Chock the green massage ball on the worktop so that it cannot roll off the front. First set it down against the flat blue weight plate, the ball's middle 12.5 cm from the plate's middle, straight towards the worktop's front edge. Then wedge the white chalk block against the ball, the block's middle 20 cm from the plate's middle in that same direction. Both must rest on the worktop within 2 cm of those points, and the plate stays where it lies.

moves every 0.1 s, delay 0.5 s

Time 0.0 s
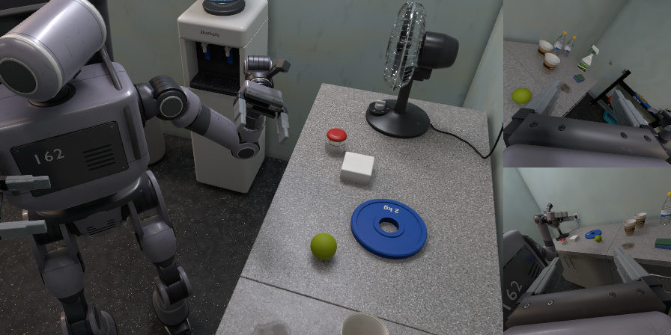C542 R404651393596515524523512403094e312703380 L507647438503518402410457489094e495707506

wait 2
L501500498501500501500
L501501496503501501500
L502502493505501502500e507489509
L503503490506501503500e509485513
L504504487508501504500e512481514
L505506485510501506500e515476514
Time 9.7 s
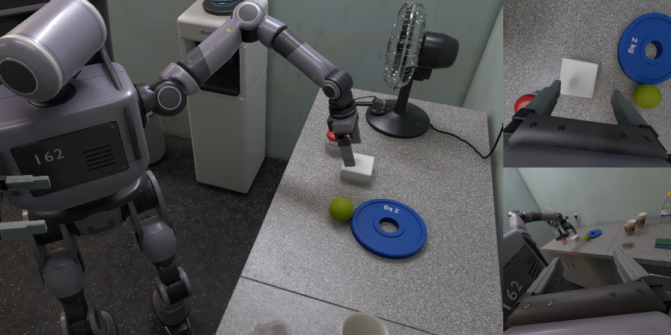C542 R404651393596515524523513403094e312703380 L572698485531594489468500405094e499624529

hold
hold
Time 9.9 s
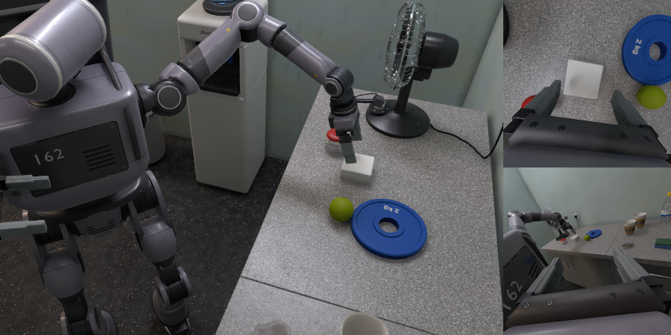C542 R404651393596515524523513403094e312703380 L573698487531594489468500405094e499624530

hold
L501507501500499500500
L503514503
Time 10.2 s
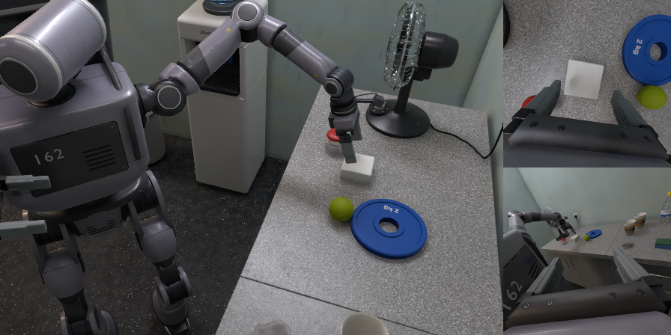C542 R404651393596515524523513403094e312703380 L573698487531594490468500405094e499624530

L506521504
L508524503
L508524500
L507521499
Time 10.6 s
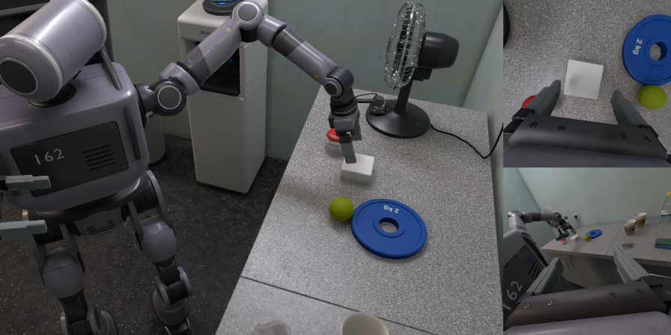C542 R404651393596515524523513403094e312703380 L573698487531594490468500405094e499624530

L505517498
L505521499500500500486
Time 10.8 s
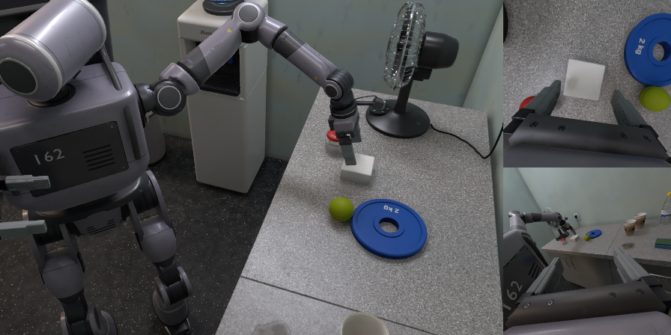C542 R404651393596515524523513403094e312703380 L574701488531594490469500405094e500625529

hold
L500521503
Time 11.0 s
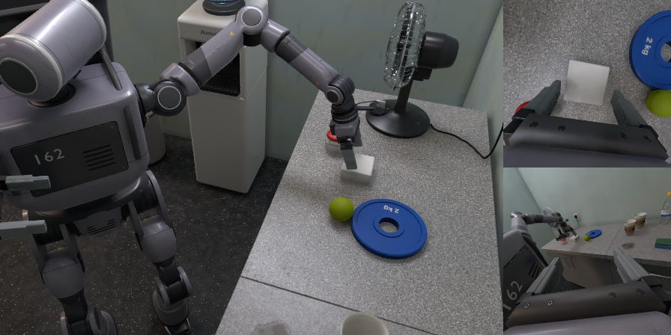C542 R404651393596515524523513403094e312703380 L575706488531595490469500405094e501627529

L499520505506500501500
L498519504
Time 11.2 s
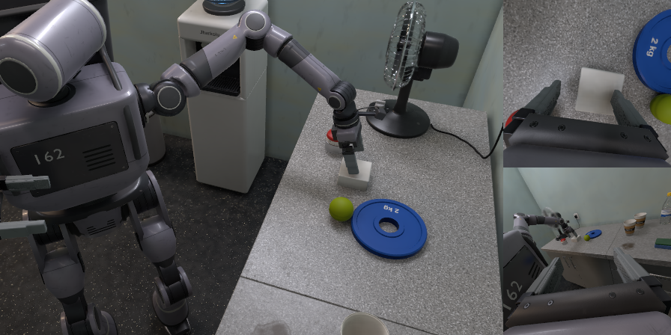C542 R404651393596515524523513403094e312703380 L577709488531594489468500405094e503629528

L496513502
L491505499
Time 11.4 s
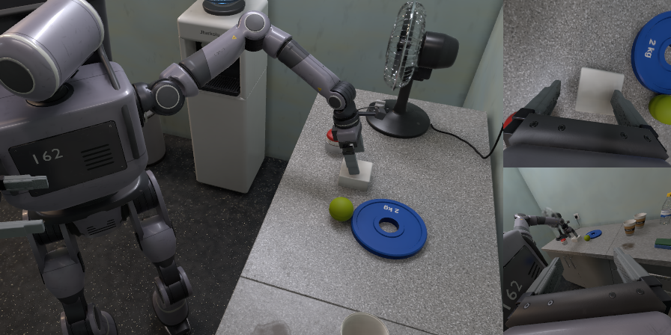C542 R403651393596515524523512403094e312703380 L578709487532594486468497405094e504630528

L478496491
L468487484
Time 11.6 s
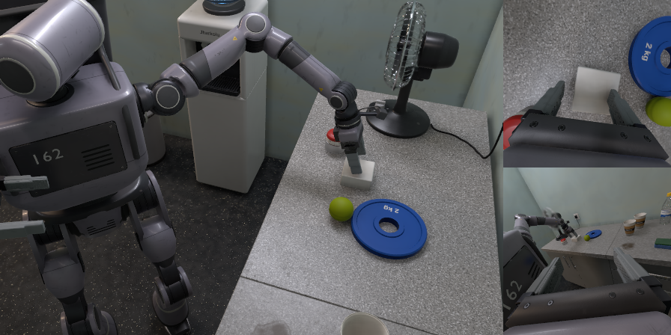C542 R403651393596515524523512403094e312703380 L578710486533593484469495405081e504631528

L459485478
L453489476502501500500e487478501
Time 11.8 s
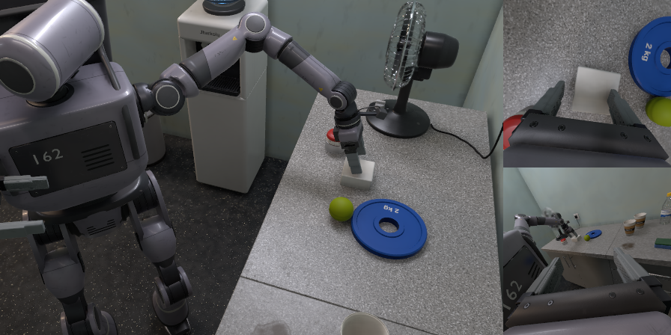C542 R403651393596515524523512403094e312703380 L578710486533593484469495405080e504631528

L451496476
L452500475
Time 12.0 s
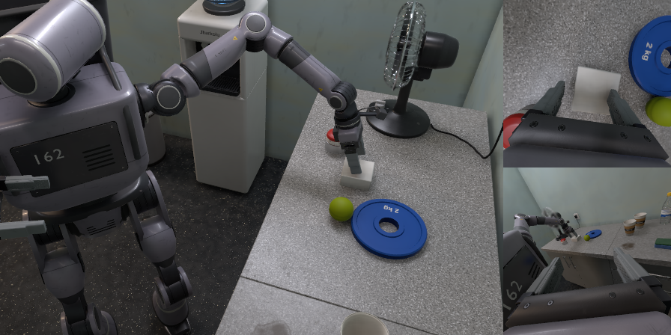C542 R404651393596515524523512403094e312703380 L577709486532594486469496405080e503630528

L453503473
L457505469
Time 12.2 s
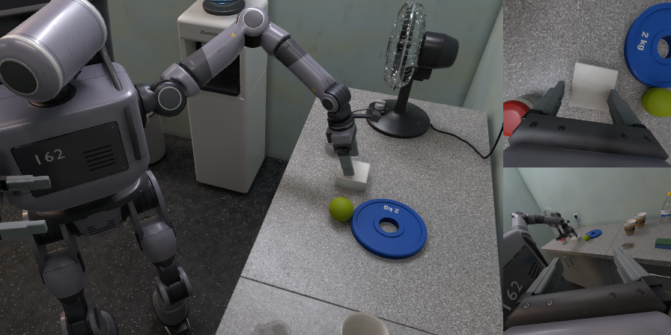C542 R404651393596515524523513403094e312703380 L571707483531594488469498405080e501625528

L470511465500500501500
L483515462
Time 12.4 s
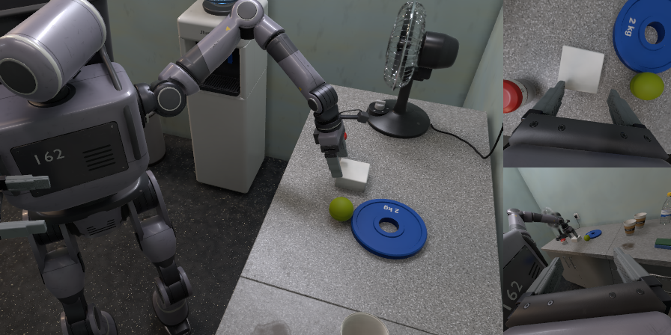C542 R404651393596515524523513403094e312703380 L561705477532594489468500405080e498620528

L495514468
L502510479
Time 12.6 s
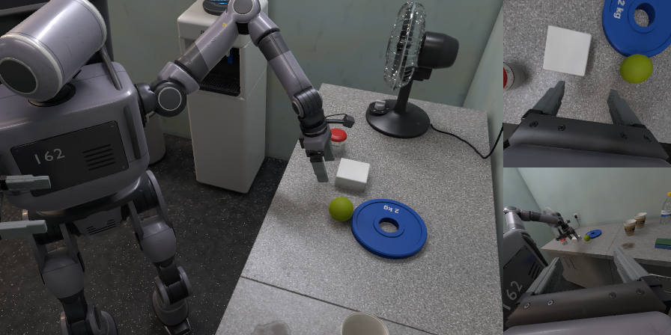C542 R404651393596515524523513403094e312703380 L551705472532594490468500405080e496617527

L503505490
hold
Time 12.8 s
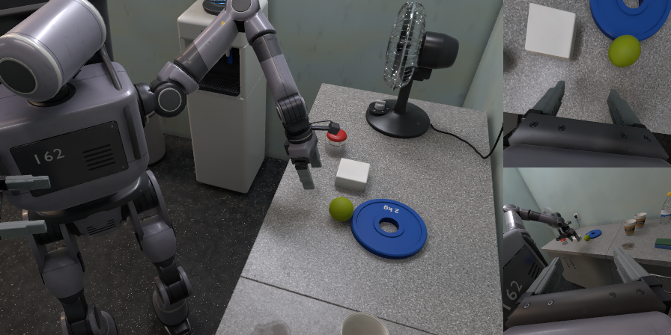C542 R404651393596515524523513403094e312703380 L544705467532594490468501405080e497615525

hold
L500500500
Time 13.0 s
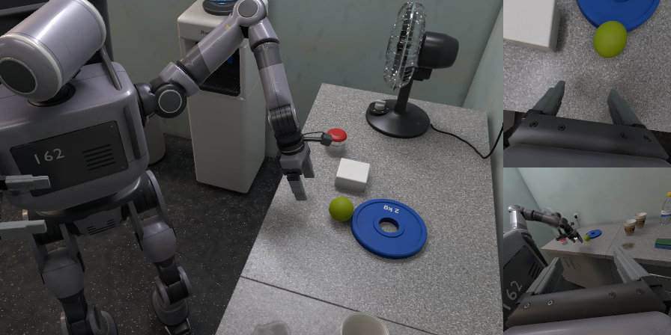C542 R404651393596515524523513403094e312703380 L538708457532594490468501405080e502619522

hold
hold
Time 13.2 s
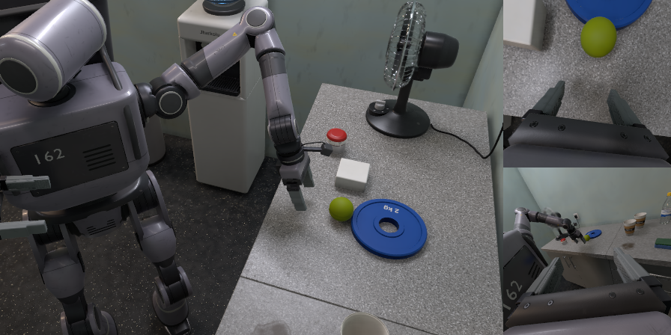C542 R404651393596515524523513403094e312703380 L538711452532594490468501405080e506624519

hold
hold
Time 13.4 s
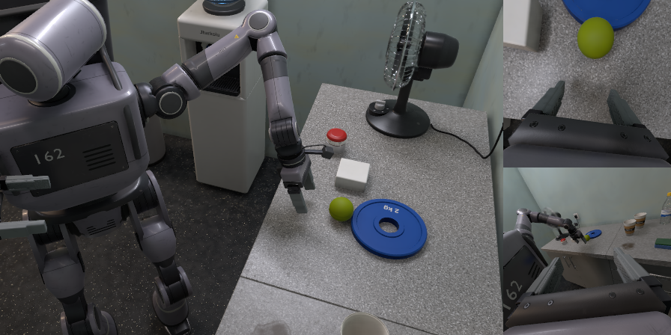C542 R404651393596515524523513403094e312703380 L539711452532594490468501405080e507625519

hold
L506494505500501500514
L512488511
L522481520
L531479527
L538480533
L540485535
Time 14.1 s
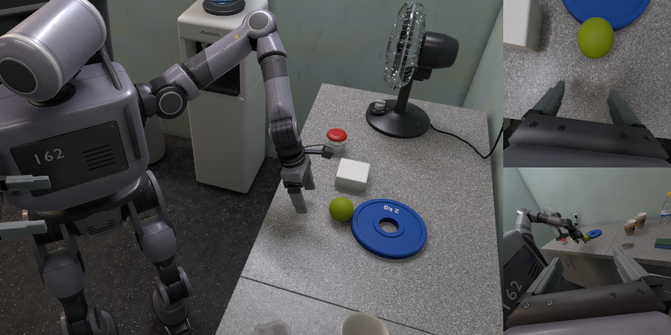C542 R404651393596515524523513403094e312703380 L539711452532594490468500405080e507625519

L541490536
L539495534
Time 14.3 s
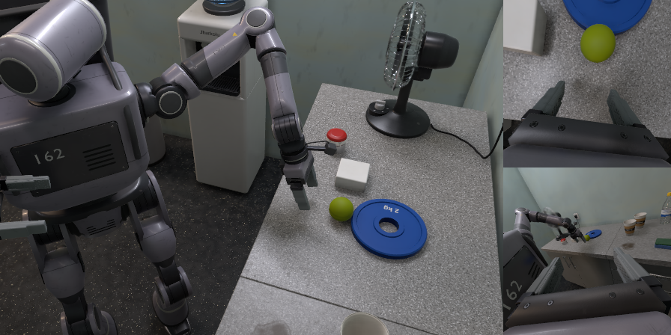C542 R404651393596515524523513403094e312703380 L540709453532594489467500406080e505623520

L530498527500500500500
L520499518
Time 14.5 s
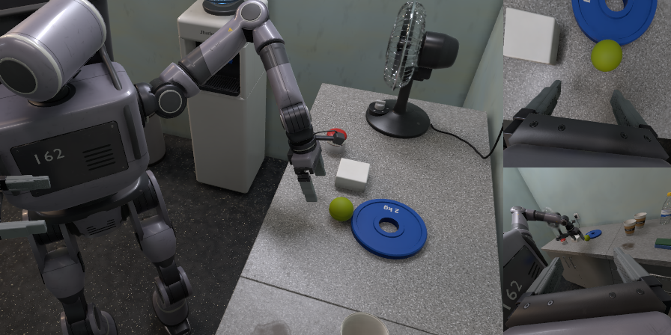C542 R404651393596515524523513403094e312703380 L547704460531594489467500406094e501619523

L510499509
L503500503
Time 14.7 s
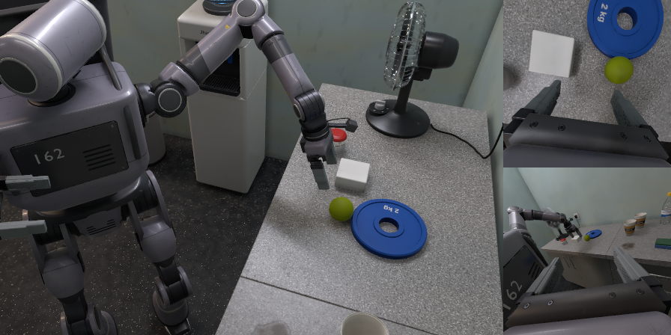C542 R404651393596515524523513403094e312703380 L555701467531594489467500406094e499619525

hold
hold
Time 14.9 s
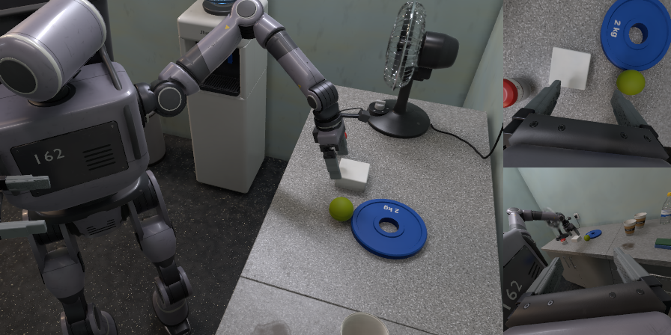C542 R404651393596515524523513403094e312703380 L563700475531595489467500406094e499621527

L502506502
L504513504500499499500
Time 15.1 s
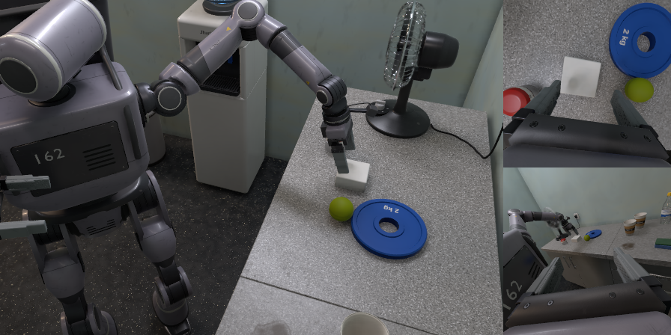C542 R404651393596515524523513403094e312703380 L568699479530595489467499406094e499622528

L506520504
L507523502
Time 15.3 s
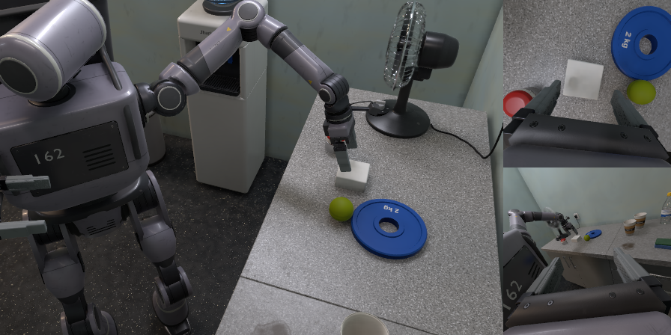C542 R404651393596515524523513403094e312703380 L569699480530595489467499406094e499622528

L507522500
L506519499
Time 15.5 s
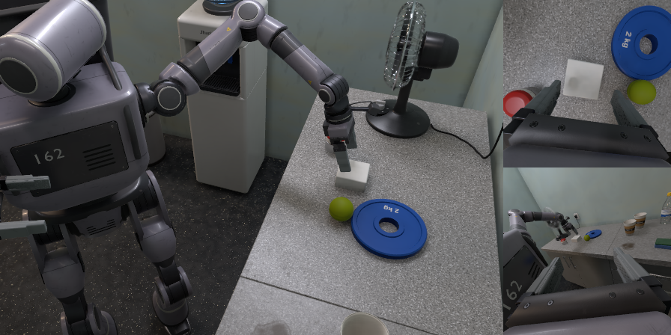C542 R404651393596515524523513403094e312703380 L569699480531595489467500406094e499622528

L505516498
L504513498
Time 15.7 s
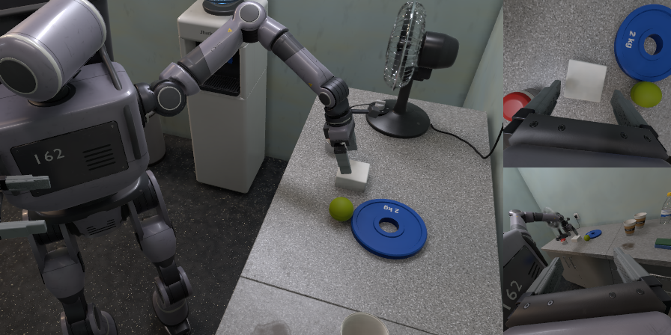C542 R404651393596515524523513403094e312703380 L570703481531594489468500405094e500623528

L503508499
hold
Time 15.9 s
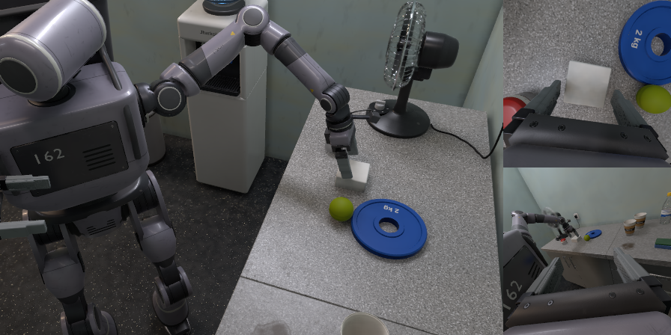C542 R404651393596515524523513403094e312703380 L571708481531594489468500405094e502625527

hold
L499500500501500500485
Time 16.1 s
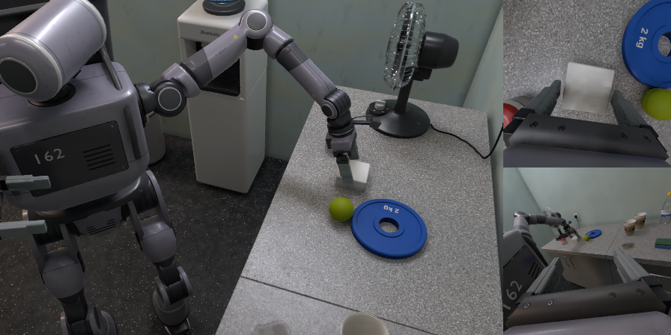C542 R404651393596515524523513403094e312703380 L573712481531594489468500405094e504628526

hold
hold
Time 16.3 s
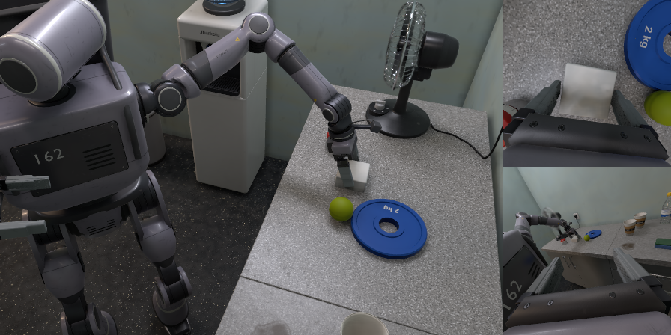C542 R404651393596515524523513403094e312703380 L573714480531594489468500405094e505629525

hold
L499499500
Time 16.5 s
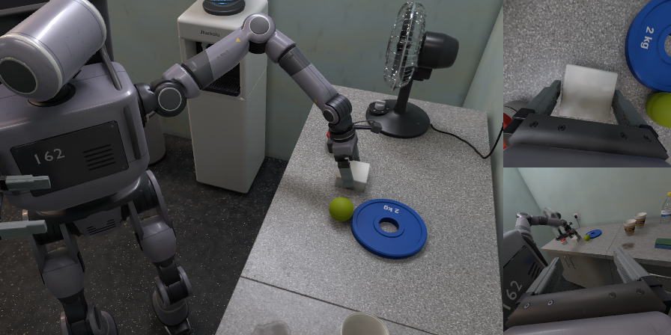C542 R404651393596515524523513403094e312703380 L574715480531594489468500405094e505630525

L494493499499500500492
L487486498
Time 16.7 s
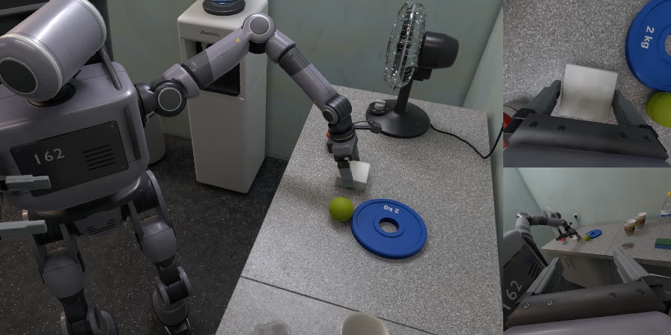C542 R404651393596515524523513403094e312703380 L573715480531594490468501405094e505630525

L474479494500500500500
L461478489e482476506
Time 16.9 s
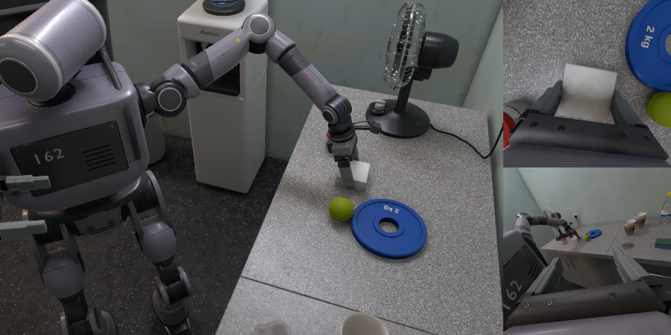C542 R404651393596515524523513403094e312703380 L573715480531594490468501405084e505630525

L453484482e483478504
L450491477
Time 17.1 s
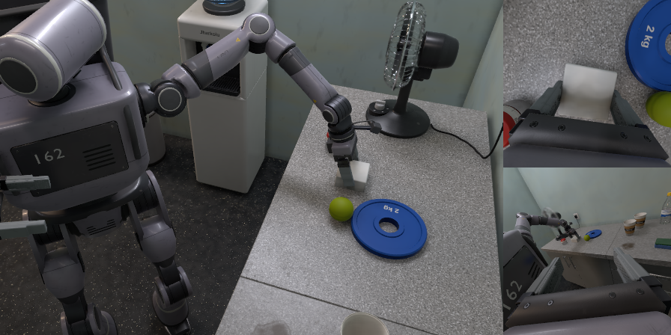C542 R404651393596515524523513403094e312703380 L573714480531594490468501405084e505630525

L451498472500501501500
L454503468
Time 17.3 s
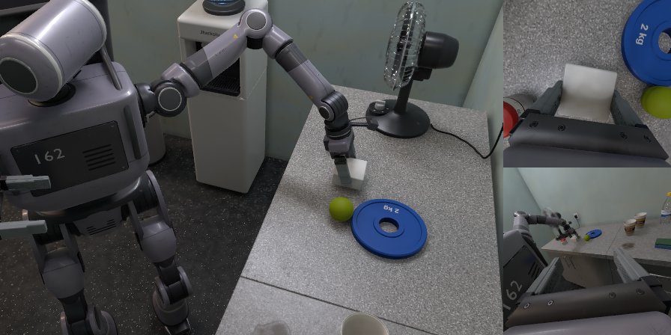C542 R404651393596515524523513403094e312703380 L570711480532594489468500405084e504627526

L465510463500500501500
L477514461
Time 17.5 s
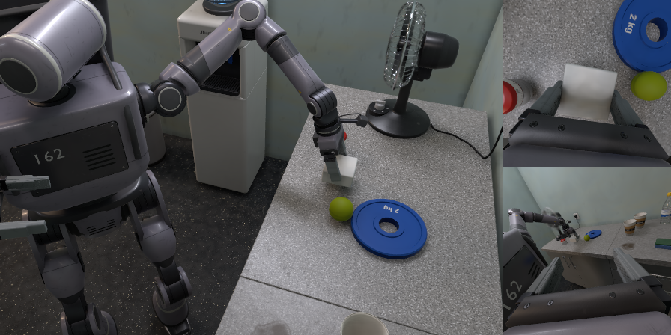C542 R404651393596515524523513403094e312703380 L561706477532594490468501405084e500621527

L492515468
L501512479
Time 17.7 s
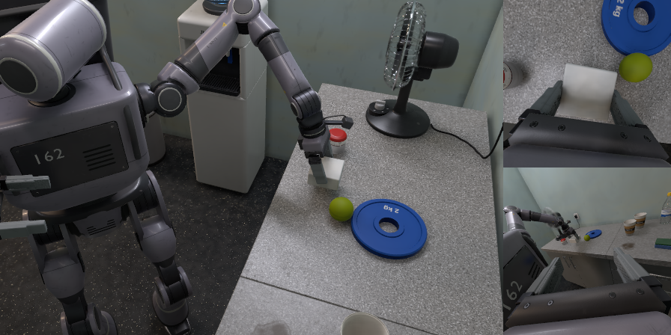C542 R404651393596515524523513403094e312703380 L550705471532594490468501405084e496617527

L504506489
hold
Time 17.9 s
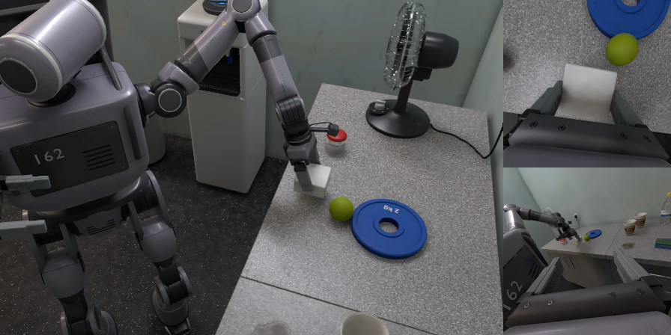C542 R404651393596515524523513403094e312703380 L541706464532594490467501405084e497615525

hold
hold
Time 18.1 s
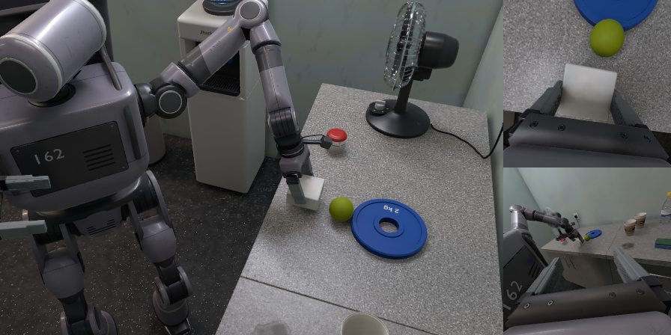C542 R404651393596515524523513403094e312703380 L537709456532594490468501405084e502618521

L505504499
L509508498500501501500
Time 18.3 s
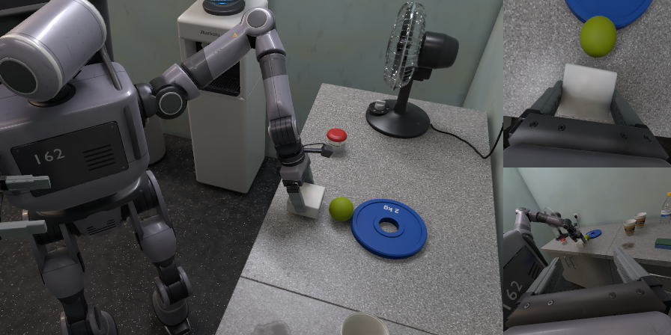C542 R404651393596515524523513403094e312703380 L538711452531594490468501405084e506623519

L510508498
L508505499499501500500
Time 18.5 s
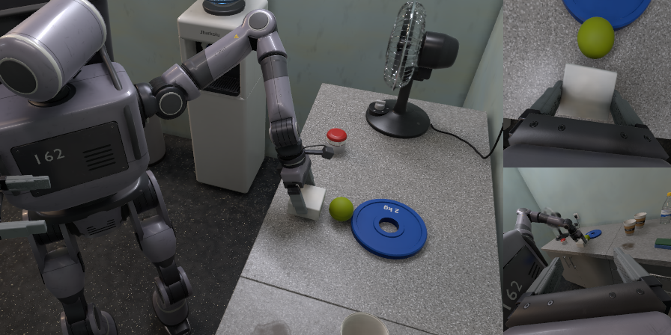C542 R404651393596515524523513403094e312703380 L539711452532594490468501405084e507625518

L506502499
L505501498500500500510
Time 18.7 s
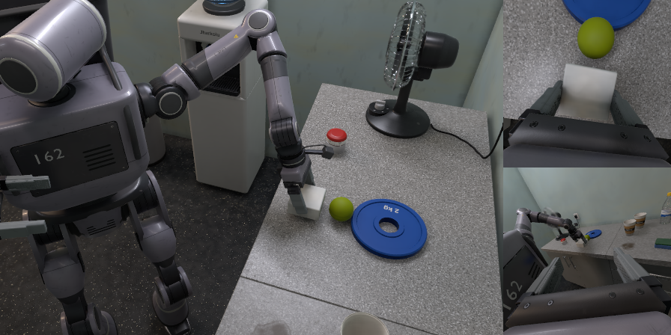C542 R404651393596515524523513403094e312703380 L539711452532594490468501405084e507624518

L503501498
hold
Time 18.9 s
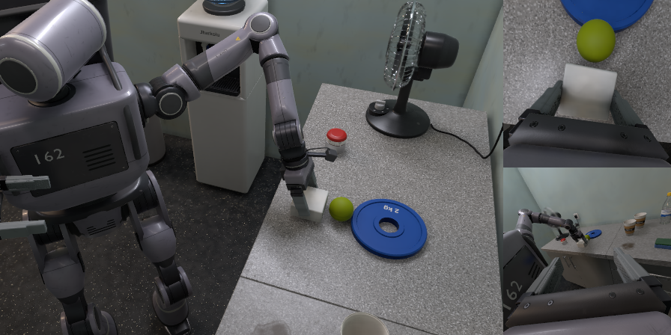C542 R404651393596515524523513403094e312703380 L541713451531595490467500406084e508626518

L502501500
hold
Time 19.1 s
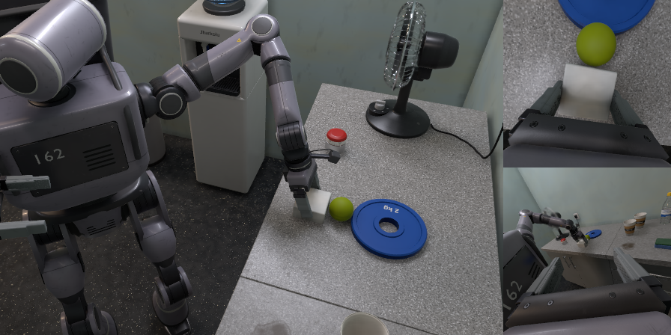C542 R404651393596515524523513403094e312703380 L543714451531594489466500406084e508628518

hold
L499499500
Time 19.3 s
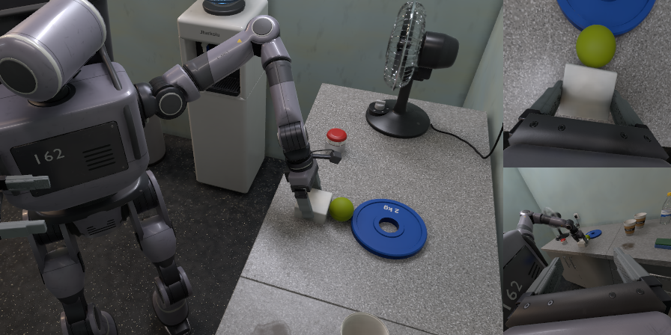C542 R404651393596515524523512403094e312703380 L543714451530595489467500406084e509628518

L498494501
L496486502
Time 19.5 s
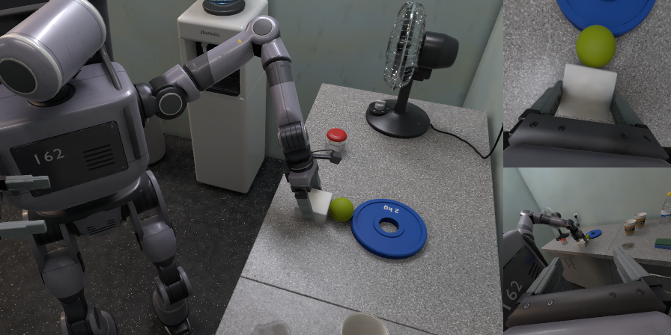C542 R404651393596515524523512403094e312703380 L543714451531595489467500406091e509629518

L492475503
L488466504500500499500
